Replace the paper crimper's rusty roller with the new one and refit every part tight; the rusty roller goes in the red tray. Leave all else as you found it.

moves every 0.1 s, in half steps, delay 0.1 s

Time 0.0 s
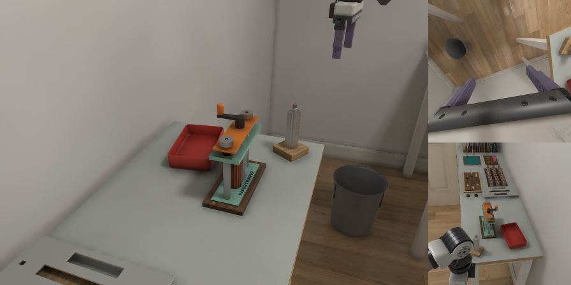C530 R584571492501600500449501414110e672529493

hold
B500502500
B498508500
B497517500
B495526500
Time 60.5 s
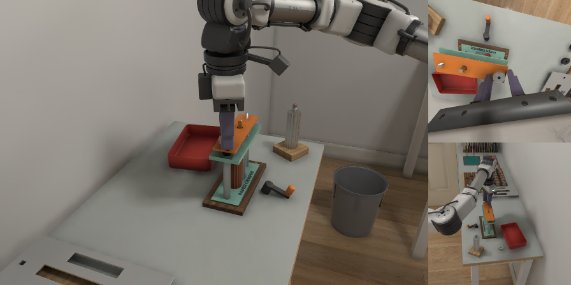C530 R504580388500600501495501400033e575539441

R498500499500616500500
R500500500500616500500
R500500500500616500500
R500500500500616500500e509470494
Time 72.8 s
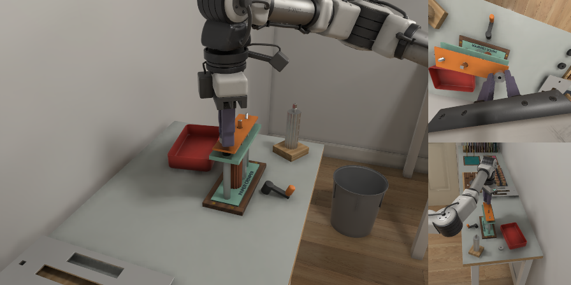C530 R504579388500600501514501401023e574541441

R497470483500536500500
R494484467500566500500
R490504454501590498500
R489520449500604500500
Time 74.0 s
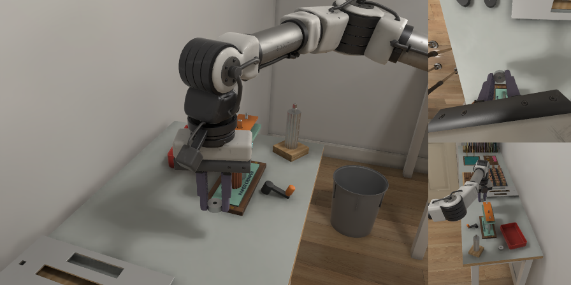C530 R498602361500600501403500524023e562541425

R498574489500528500500
R500548497500510500512
R500522500
hold
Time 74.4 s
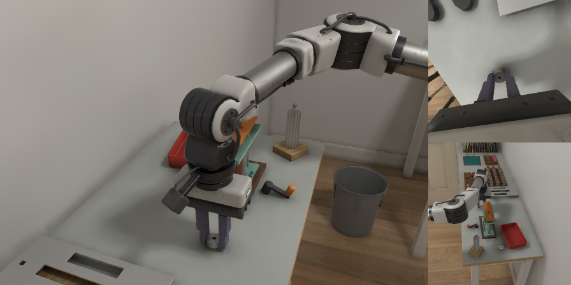C530 R498613360500600501407500536023e561545424

hold
R500500500
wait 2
R500478500
R502454501500500500519
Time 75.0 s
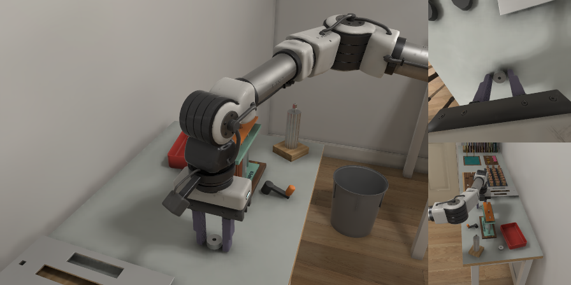C530 R498613360500600501407500536035e561546424

R503428507
R505414518
R510404538
R516404560
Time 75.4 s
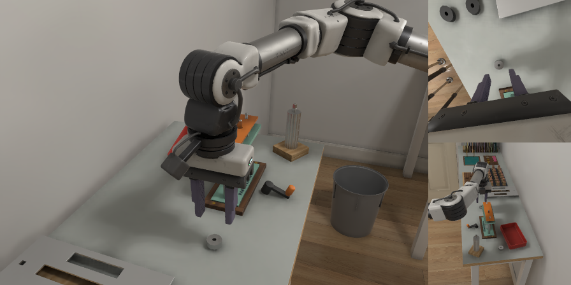C530 R499597362500600501407500536048e563539425

R522416581
R525432593
R527450604
R529464608500500500500
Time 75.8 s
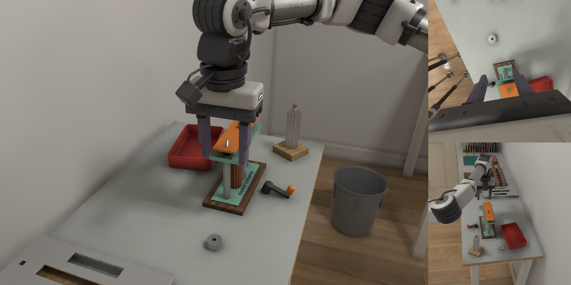C530 R503580380500600501407500536054e572531435

R529486605
R525508593
R515526559
R506536526500500500460
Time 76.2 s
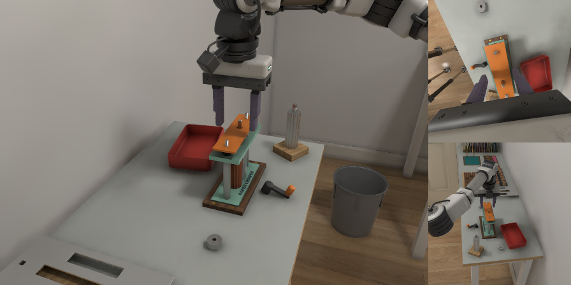C530 R509580401500600501407500536054e586531448

R503526507500500500460
R502510501500500500460
hold
R498500499500500500460
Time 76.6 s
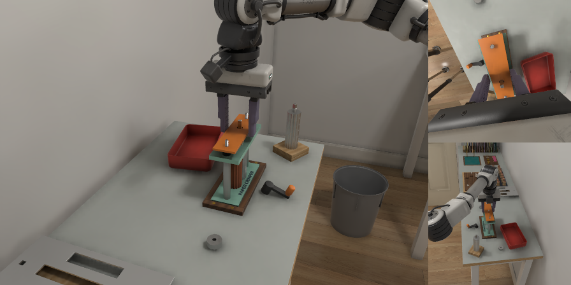C530 R509583402500600501407500536041e587532449

R500500500500500500490
R501500498500500500490
R501500498501500498490
hold
hold
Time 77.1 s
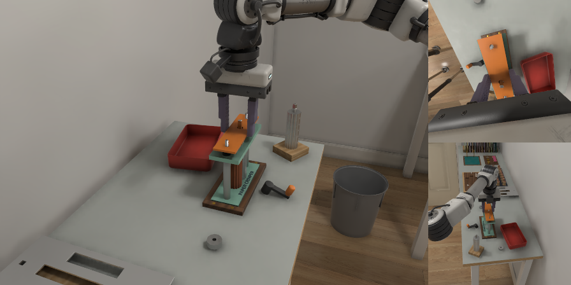C530 R509583402500600501407500536041e587532449

hold
hold
R500484500
R501468498
R503458492
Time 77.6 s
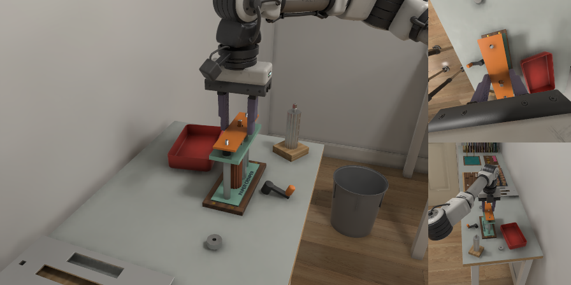C530 R509581402501600501407500536041e587532449

R504460481
R507474449
R512492416
R516516397
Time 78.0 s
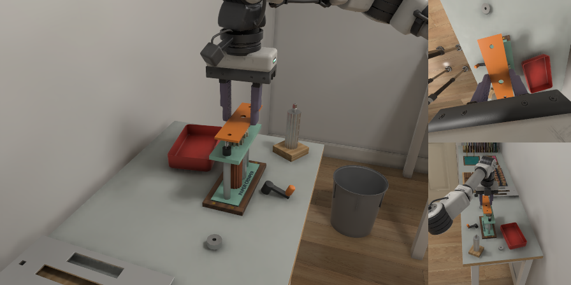C530 R511574395501600501407500536041e585528446

R517540392
R515570405
R511592425
R507606449
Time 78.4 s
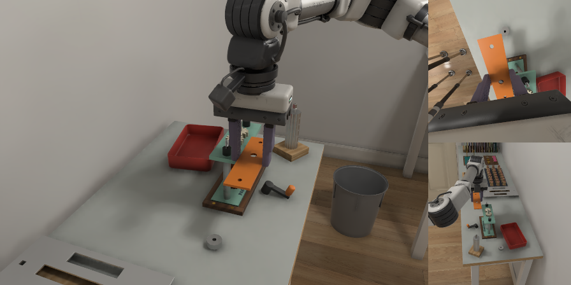C530 R514588372501600501407500536041e576531438

R505608469
R502596487
R501580496
R500558500
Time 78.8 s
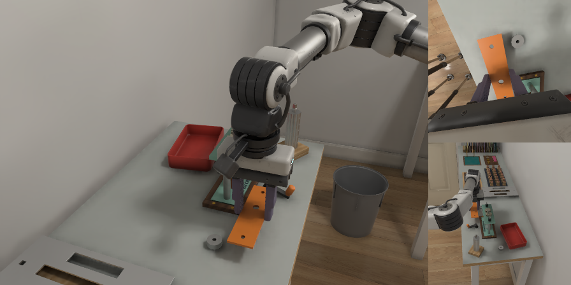C530 R515606368501600501407500536041e572538438

R500542500499500502513
R500522500
hold
hold
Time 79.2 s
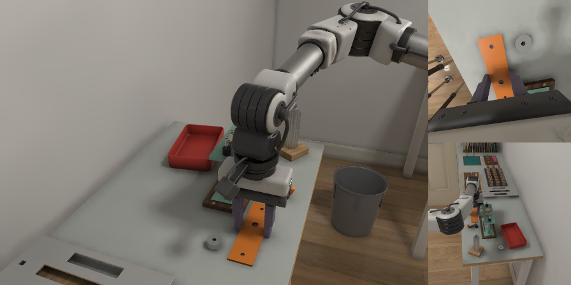C530 R515614368500600500407500536046e571543438

hold
hold
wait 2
R500480500
R500454500
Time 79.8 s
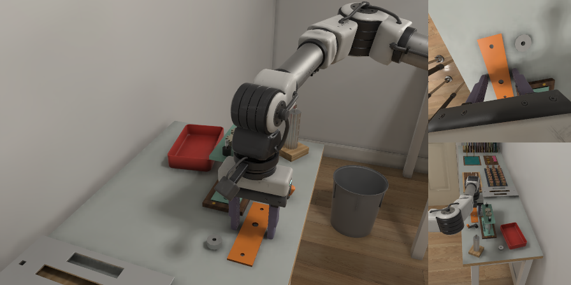C530 R515613368500600500407500536054e571542438

R499426504
R500406510501500498472
R500392522
R499388536
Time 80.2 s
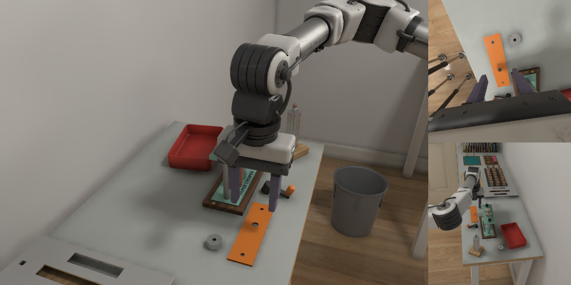C530 R515594370500600501407500536054e575533438

R500398559
R500416580
R501442600
R500466612
